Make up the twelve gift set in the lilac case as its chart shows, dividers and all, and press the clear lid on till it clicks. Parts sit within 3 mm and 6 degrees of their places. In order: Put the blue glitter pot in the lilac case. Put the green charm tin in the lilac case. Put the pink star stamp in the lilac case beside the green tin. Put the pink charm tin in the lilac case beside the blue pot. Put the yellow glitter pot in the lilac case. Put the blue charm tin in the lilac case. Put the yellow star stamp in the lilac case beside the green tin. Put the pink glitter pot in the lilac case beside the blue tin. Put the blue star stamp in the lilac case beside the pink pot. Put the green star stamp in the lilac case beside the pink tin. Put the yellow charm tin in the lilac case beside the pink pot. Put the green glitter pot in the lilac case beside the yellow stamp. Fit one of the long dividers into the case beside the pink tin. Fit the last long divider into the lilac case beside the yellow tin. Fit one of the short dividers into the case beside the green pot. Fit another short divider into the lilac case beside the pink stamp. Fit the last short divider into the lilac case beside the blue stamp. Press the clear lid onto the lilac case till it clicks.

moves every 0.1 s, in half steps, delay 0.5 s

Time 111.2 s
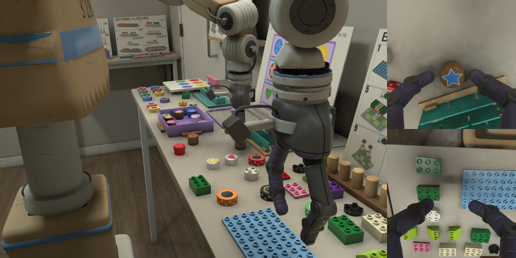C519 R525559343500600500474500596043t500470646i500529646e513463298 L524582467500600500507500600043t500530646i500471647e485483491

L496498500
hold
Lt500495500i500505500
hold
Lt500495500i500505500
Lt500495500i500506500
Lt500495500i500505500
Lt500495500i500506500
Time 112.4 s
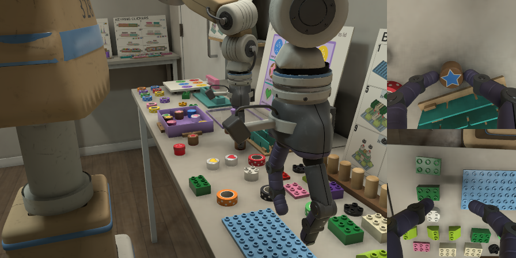C519 R525559343500600500474500596043t500470646i500529646e513463298 L524582468500600500507500600029t500523646i500477647e484483491

L497494503t500488496
L497474503t500489496
L497452503
L494436504500498500500
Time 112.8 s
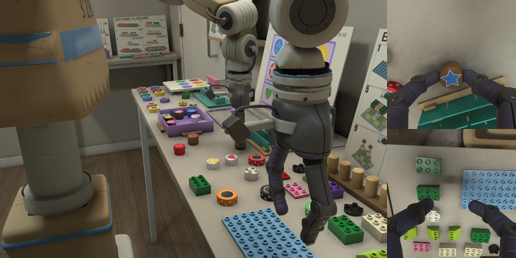C519 R525559343500600500474500596043t500470646i500529646e513463298 L524582468500600500507500600025t500521646i500479646e484483491

L486430512500494500500
L473442528500484500500e487460540
Re503502503 L458464547499474502500e476474557
L441484566499464502500e463492576
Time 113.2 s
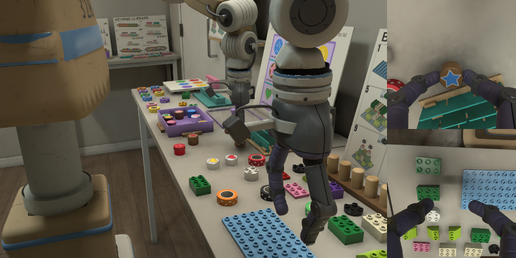C519 R525559343500600500473500596043t500470646i500529646e513463298 L524579468500600500507499600024t500520646i500480646e484482492

L431494580497456501500e448500587
L426496586500452500500
L423498589500450500500
L420502590499450502500
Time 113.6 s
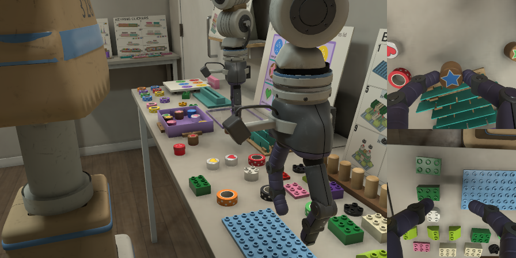C519 R525559343500600500473500596043t500470646i500529646e513463298 L520567473501600501496499600024t500520646i500479646e481472502

L423498589499450502500
L431500581499454502500
L441506568500460500500
L457524549500470500500
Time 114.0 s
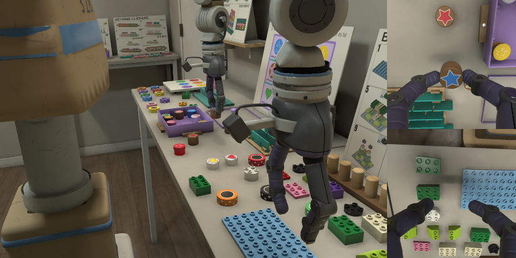C519 R525559343500600500474500596043t500470646i500529646e513463298 L505566490501600501464500593024t500520646i500479646e468472521

L471544533501480503500
L484554517
L493550506e506522496
L496540498501500498500e509516495
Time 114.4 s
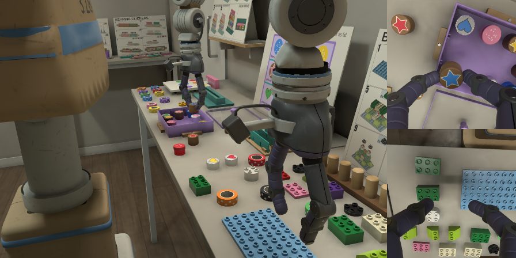C519 R525559343500600500474500596043t500470646i500529646e513463298 L492567507501600500436501576024t500520646i500479646e452474534

L498524499
L498510499
hold
hold
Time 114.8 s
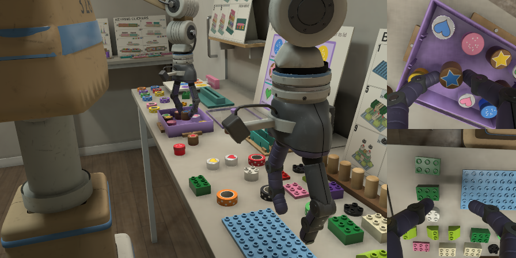C519 R525559343500600500474500596043t500470646i500529646e513463298 L488576512499600500429499570024t500520646i500479646e449478535

hold
hold
hold
L499496497
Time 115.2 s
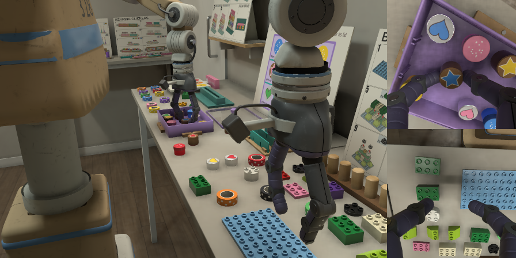C519 R525559343500600500474500596043t500470646i500529646e513463297 L488581512500600500429500570024t500520646i500479646e450481535

L500496496
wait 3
Lt500495498i500509497
Lt500499500i500501500
Lt500502500i500498500
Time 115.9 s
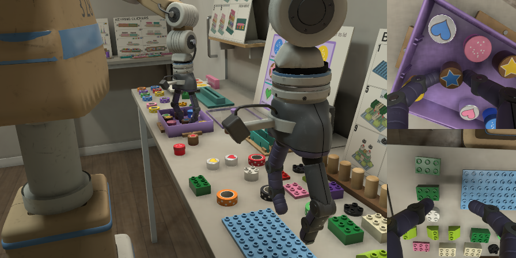C519 R525559343500600500474500596043t500470646i500529646e513463298 L488581511500600500429500570024t500520646i500479646e450481535

Lt500504500i500496500
Lt500505500i500495500
Lt500504500
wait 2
L498490499
L498474499500498500500
L497468501500488500500
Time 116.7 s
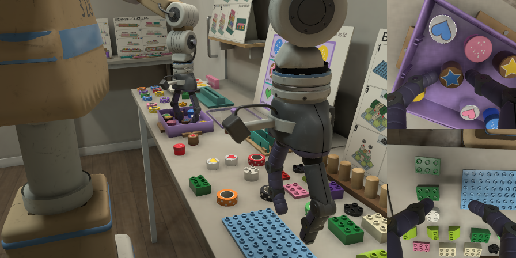C519 R525559343500600500474500596043t500470646i500529646e513463298 L488581511500600500429500570035t500526646i500475647e450481535

L496478505500472500500
L494490508500456500500
L493494512500442500500
L495496513500434500500
L495496513500432500500
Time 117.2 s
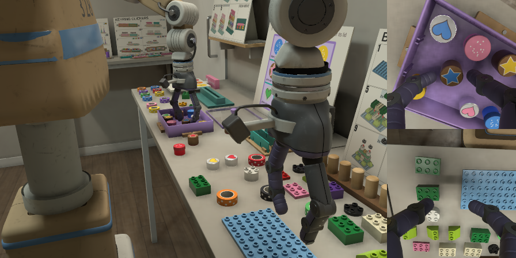C519 R525559343500600500474500596043t500470646i500529646e513463298 L488578511500600500428500569037t500527646i500473647e449479535

L495496513500432500500
L495496513500434500500e492500503
L493496512500438500500e495500502
L496496509500448500500e495500502
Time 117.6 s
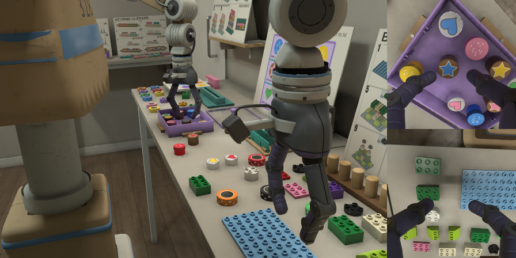C519 R525559343500600500473500596043t500470646i500529646e513463298 L487576513500600500412500547037t500527646i500473647e447479536

L495496507500462500500e497502501
hold
L498496499501496498500
hold
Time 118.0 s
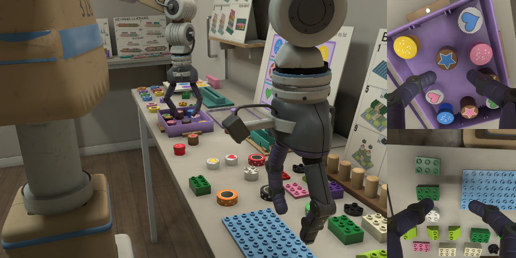C519 R525559343500600500474500596043t500470646i500529646e513463298 L487576516500600500400500495037t500527646i500473647e445480537

L498498499
Lt500488500i500512500
hold
Lt500488500i500513500
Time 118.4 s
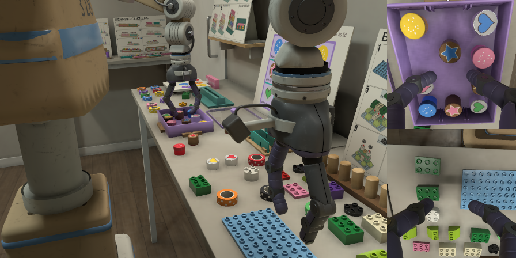C519 R525559343500600500474500596043t500470646i500529646e513463298 L486576517500600500404500473037t500527646i500473647e444480538

Lt500497499i500505498
Lt500494498i500510497
Lt500498499i500503499
Lt500495499i500507498
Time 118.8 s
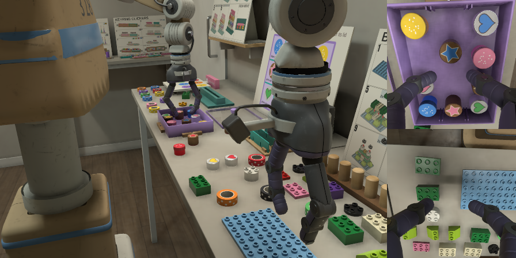C519 R525559343500600500474500596043t500470646i500529646e513463298 L486576517500600500404500473026t500521646i500478647e444480538

Lt500493498i500510496
Lt500501501i500500501
Lt500504502i500494503
L498500499
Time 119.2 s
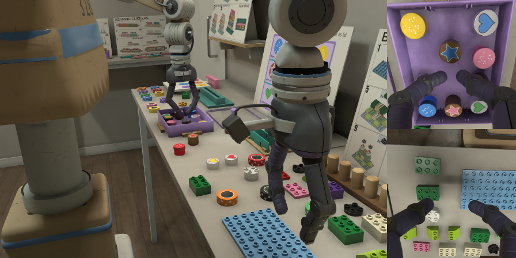C519 R525559343500600500474500596043t500470646i500529646e513463298 L486576517500600500404500473006t500512645i500490645e444480538

L499504497500502500500
L501512498
L500520500500502500500
L498526499
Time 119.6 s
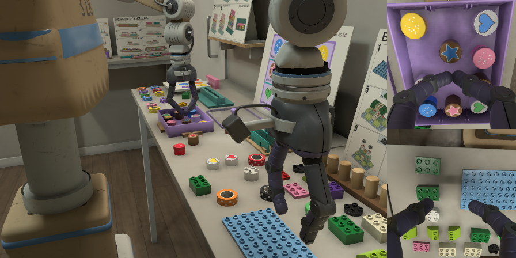C519 R525559343500600500474500596043t500470646i500529646e513463298 L486576517500600500404500473000t500510645i500493645e444480538

L496526498
L498518495
L501506487
L504500480
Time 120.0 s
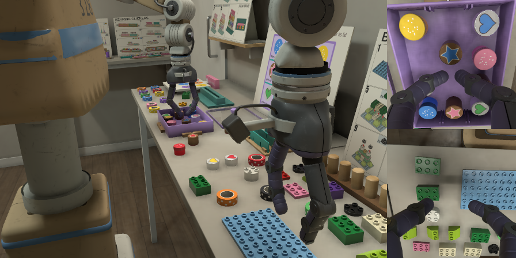C519 R525559343500600500474500596043t500470646i500529646e513463298 L487577517500600500403500474007t500512646i500489647e444481537

L505498474500502500500
L505496474
L505496474
L503498482
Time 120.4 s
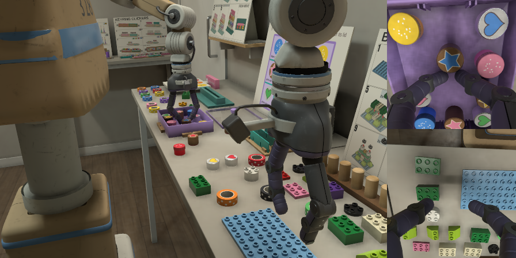C519 R525559343500600500473500596043t500470646i500529646e513463298 L487583517500600500403500475007t500512646i500488647e446484536

L499498491
hold
hold
hold
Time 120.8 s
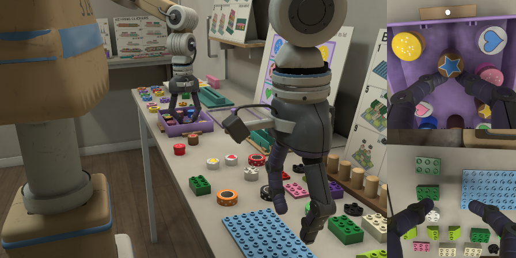C519 R525559343500600500474500596043t500470646i500529646e513463298 L488583513500600500403500476007t500512646i500488647e448485535

L500498496500502500500
L501498492500504500500
L502496490
L501496492500504500500
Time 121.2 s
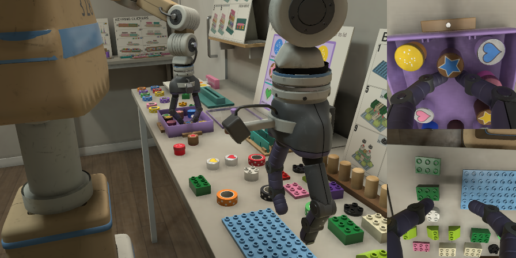C519 R525559343500600500473500596043t500470646i500529646e513463298 L488583510500600500403500476007t500512646i500488647e449485534

L499496491
L499498491
hold
L499498497500502500500
hold
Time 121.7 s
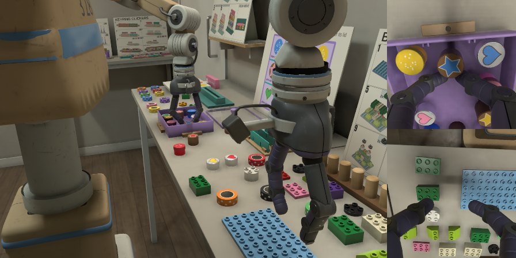C519 R525559343500600500474500596043t500470646i500529646e513463298 L489583509500600500403500477007t500512646i500488647e450485534

hold
L497486501
L496472505e495480507
L497452503e498470506
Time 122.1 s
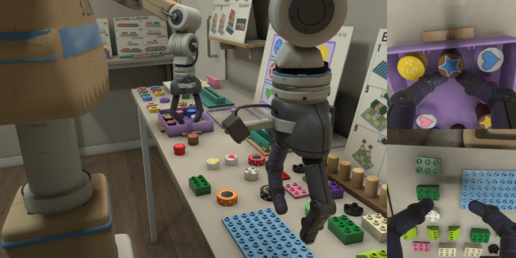C519 R525559343500600500473500596043t500470646i500529646e513463298 L489583508500600500402500479007t500512646i500488647e451485533

L500436500e495464507
L518430493500508500500e510464496
L533440488500520500500e532460485
L561460478500532500500e558460466
